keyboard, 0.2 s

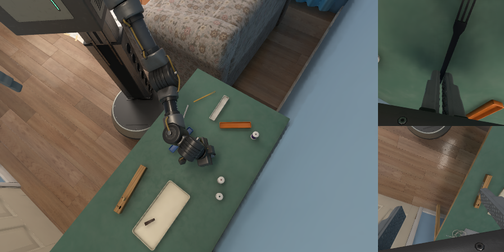R -526 372 252, 0 100 0, 100 0 -1, 110. L 37 833 159, 38 92 6, -18 0 98, 6. Camera 1671, -7 94 34, 100 7 0

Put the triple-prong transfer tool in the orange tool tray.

L> d37 r21 w22 e3 l1 x6
